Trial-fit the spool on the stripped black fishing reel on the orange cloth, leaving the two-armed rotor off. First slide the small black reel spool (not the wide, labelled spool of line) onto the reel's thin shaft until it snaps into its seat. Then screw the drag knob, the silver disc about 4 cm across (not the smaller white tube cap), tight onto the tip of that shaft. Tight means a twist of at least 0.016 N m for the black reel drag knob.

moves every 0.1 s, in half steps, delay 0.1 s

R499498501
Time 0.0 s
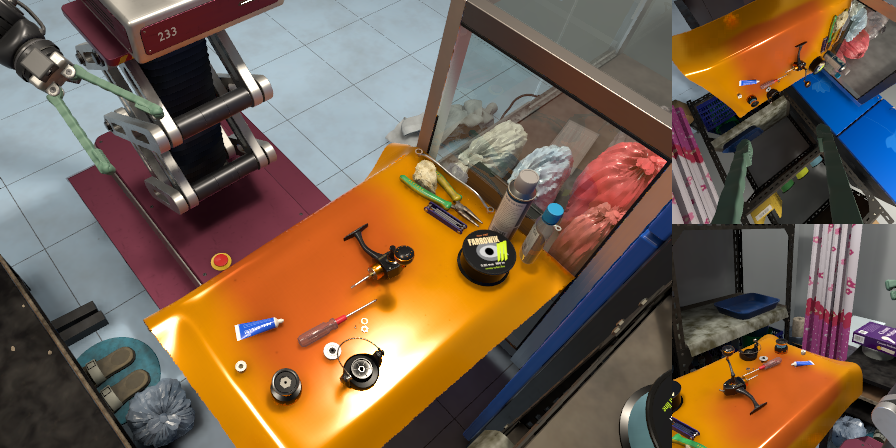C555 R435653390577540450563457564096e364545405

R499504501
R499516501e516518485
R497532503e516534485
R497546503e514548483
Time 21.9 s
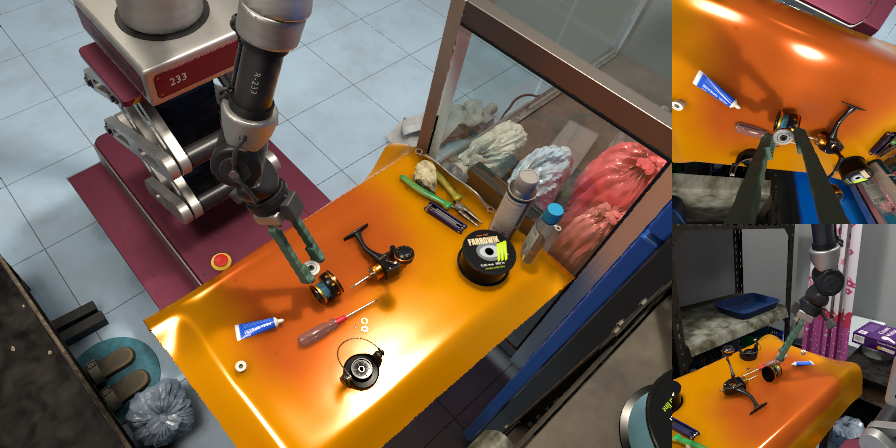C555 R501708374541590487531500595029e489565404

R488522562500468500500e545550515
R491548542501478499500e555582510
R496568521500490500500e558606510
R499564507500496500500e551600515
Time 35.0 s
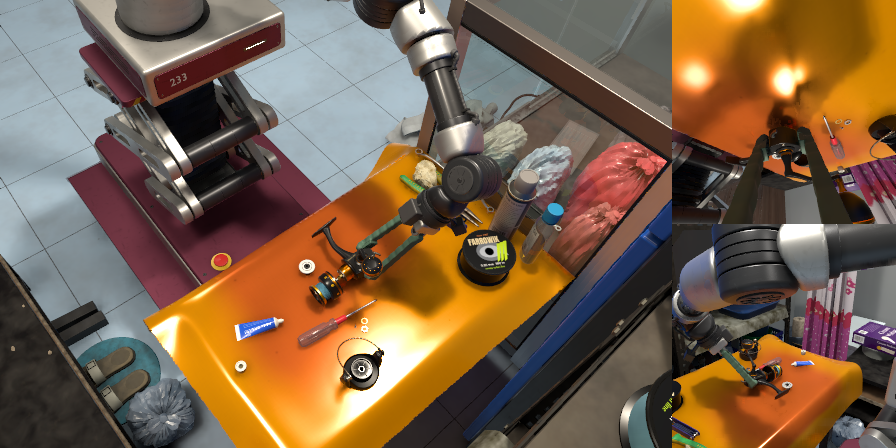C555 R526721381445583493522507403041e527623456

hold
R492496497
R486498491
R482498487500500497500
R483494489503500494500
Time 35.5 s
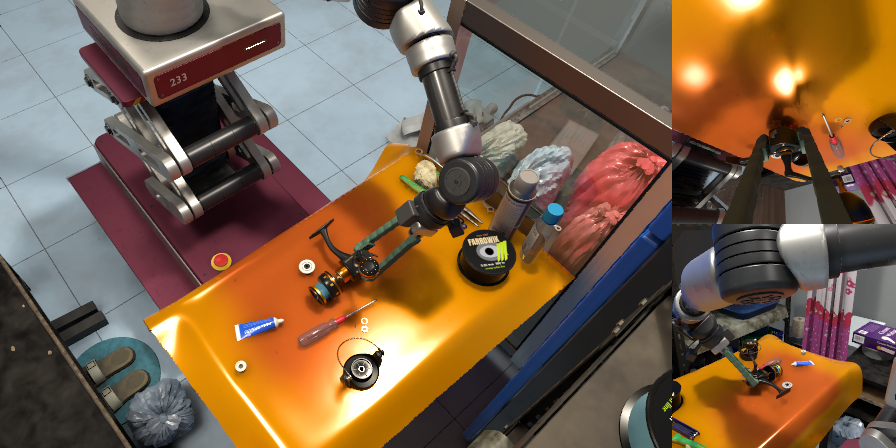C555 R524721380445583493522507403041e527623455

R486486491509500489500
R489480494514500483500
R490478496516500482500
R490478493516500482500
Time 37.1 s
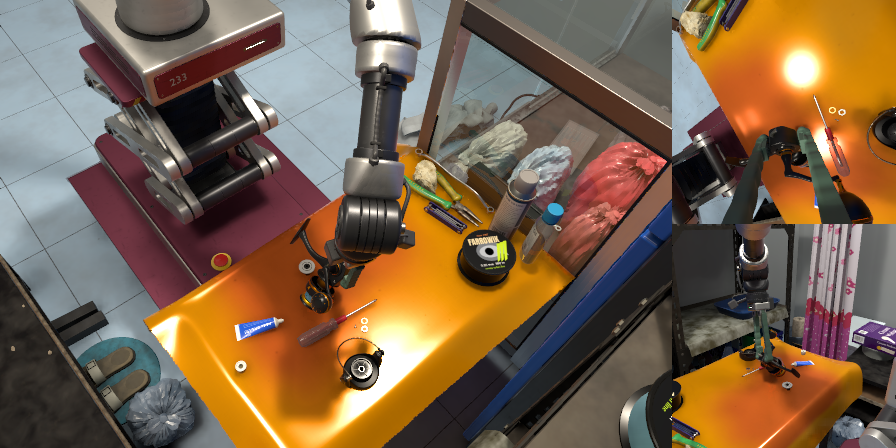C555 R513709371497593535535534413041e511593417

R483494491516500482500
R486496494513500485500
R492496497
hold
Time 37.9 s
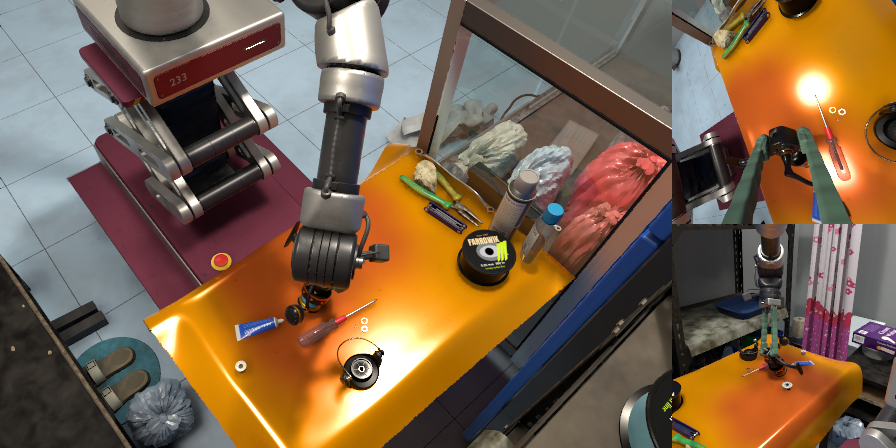C555 R511708369508589545540538417041e505593408

R496456504503502497500
R493454510507504490500
R486466517513504485500
R483476522514506480500
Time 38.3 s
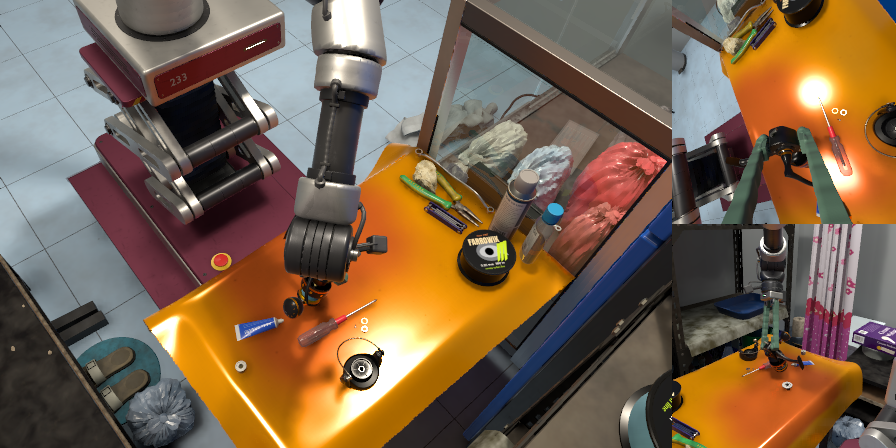C555 R510700371514587548540540417041e502587407

R480480522516506479500
R480482522517506478500
R480484522517506478500
R481484524516506479500
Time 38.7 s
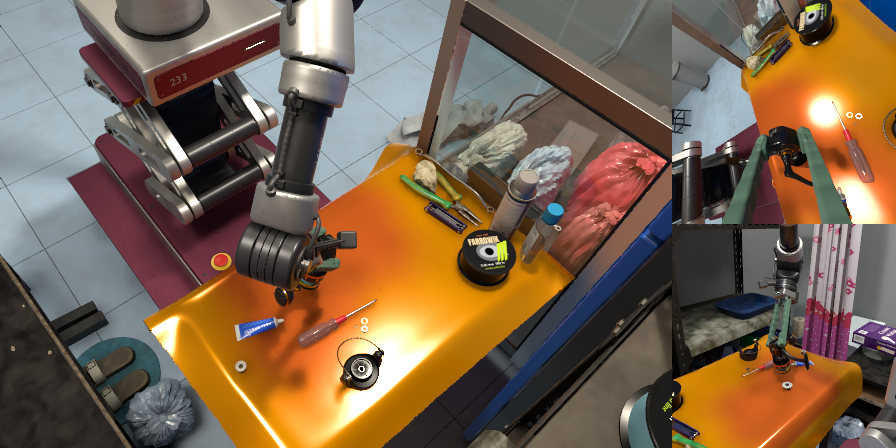C555 R506697375528578556543542420041e496585401

R481484524516506479500
R479484524516506479500
R480488522516506479500
R484502515513504485500
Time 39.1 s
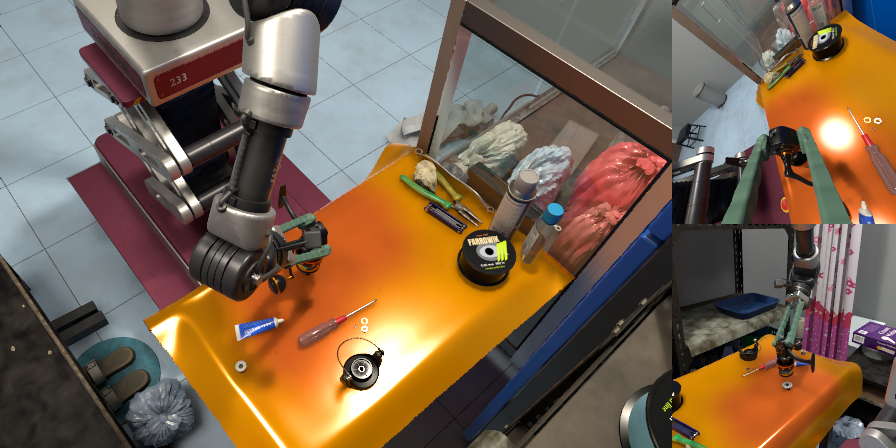C555 R502694380545563564547545424041e486587392

R490516510507502490500
R496522507
R499522504
R499512501
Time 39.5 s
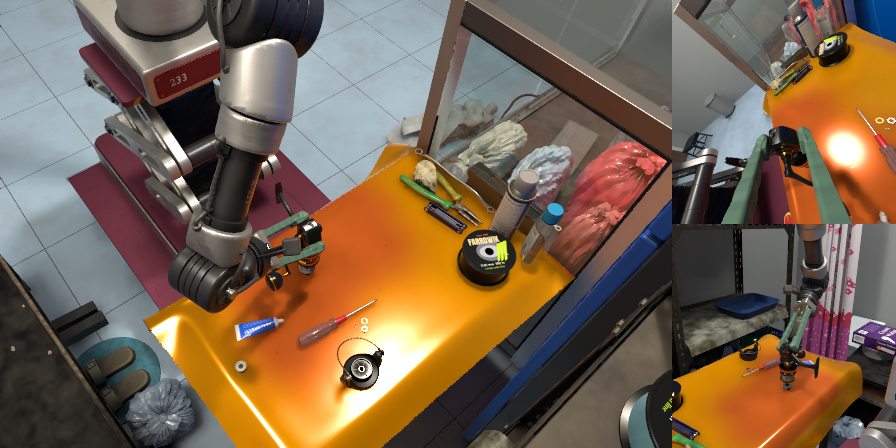C555 R500698382549557566548545425041e483592389

hold
hold
R494498497
R494500494
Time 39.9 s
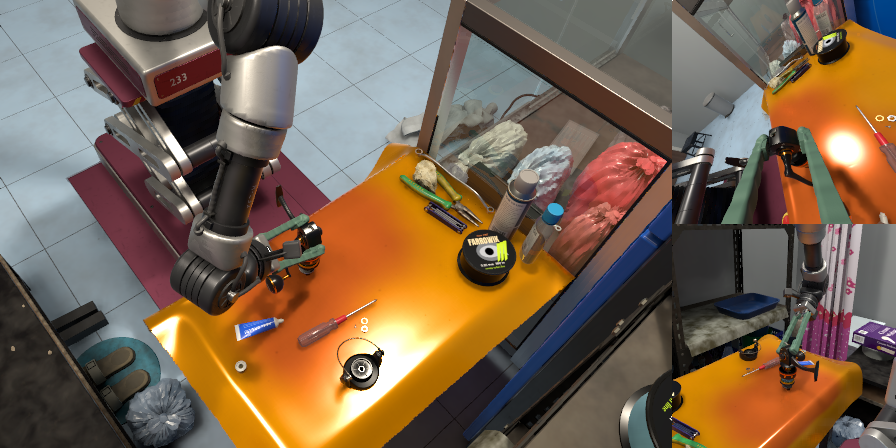C555 R500699382549557566548545425041e483593389

R494500494
R497500497
R497500500
R499500501
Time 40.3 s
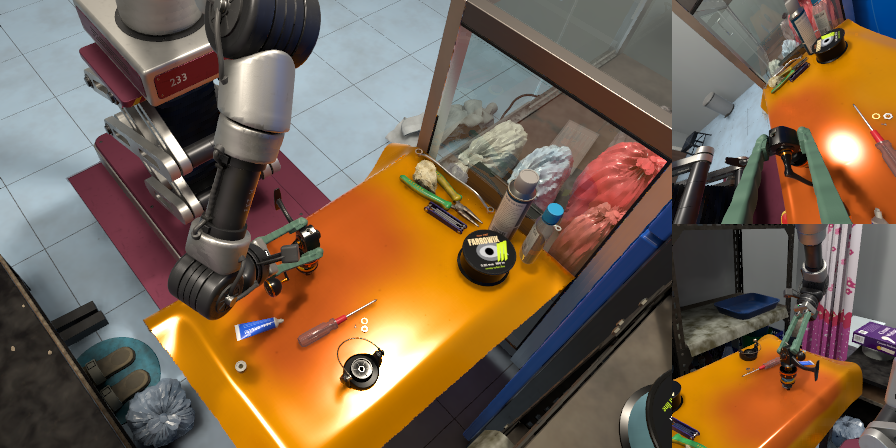C555 R500700381549557566548545425041e482594388

hold
hold
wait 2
R500496503
hold
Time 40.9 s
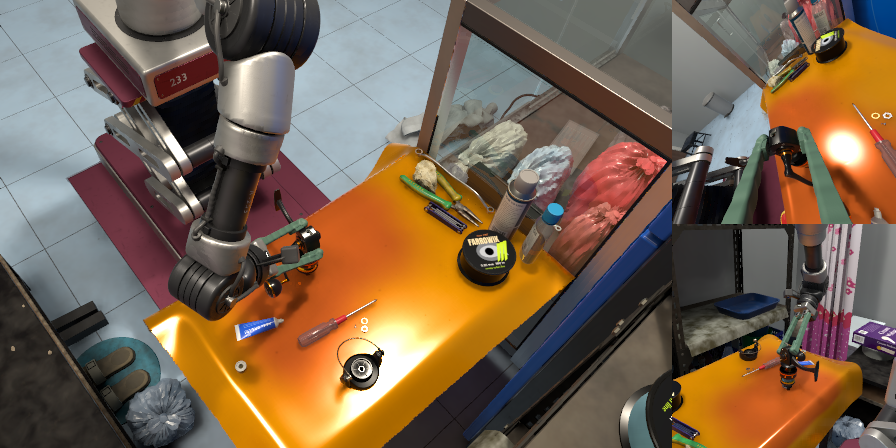C555 R500700381549557566548545425041e482594389

R500498503
R499500501
R499500501
R499500501
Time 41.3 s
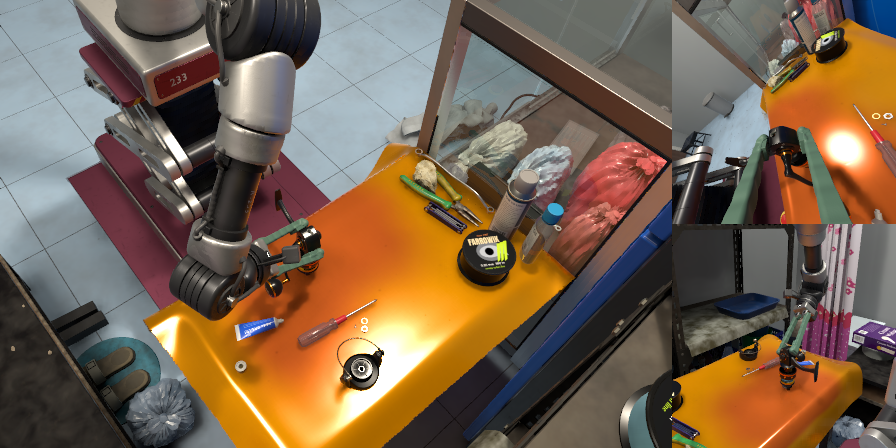C555 R500701381549557566548545425041e483594389

R499500501
R499502501
R497502503
R497502503
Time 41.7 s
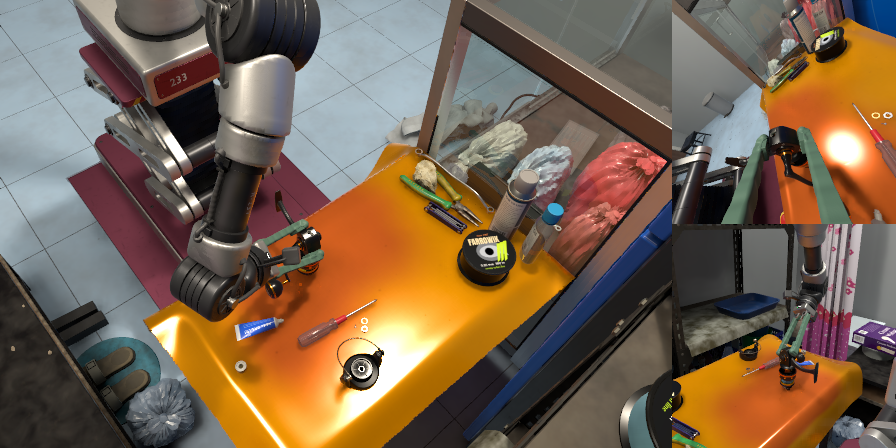C555 R500701381549557566548545425041e482595388

R499502501
hold
R499500501
R499502501
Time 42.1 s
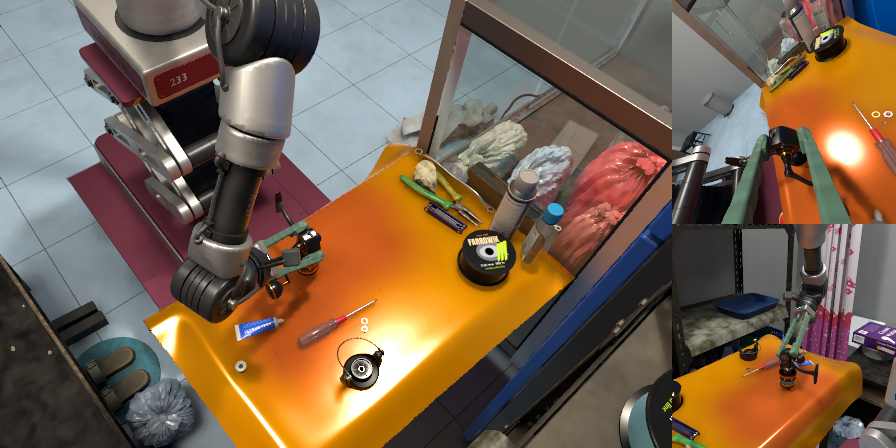C555 R500702381549557566548545425041e482596388

R499502501
R499500501
R499502501
hold
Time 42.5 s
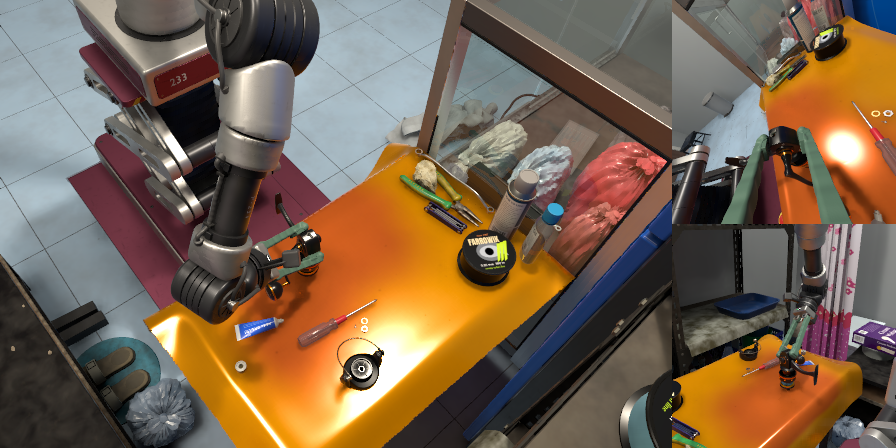C555 R500703381549557566548545425041e482596388

R499496501
hold
hold
hold
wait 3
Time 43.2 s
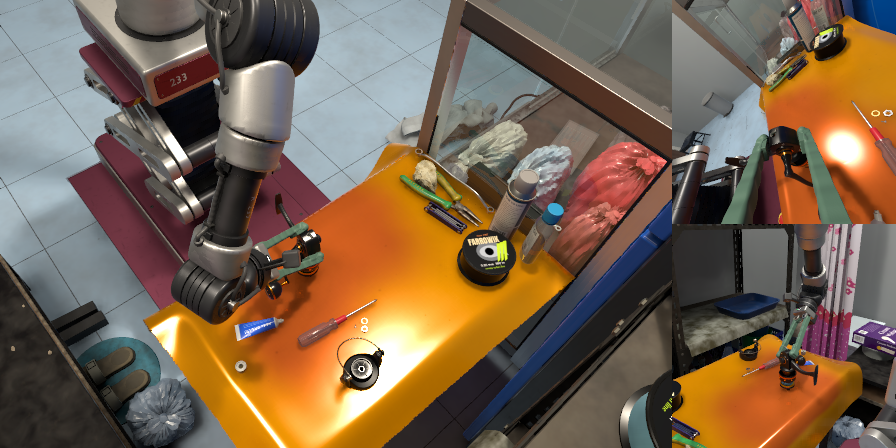C555 R500703381549557566548545425041e482596388

R499498501500512500500
R497500500500528500500
R496500499501536499500
R496500499500536500500
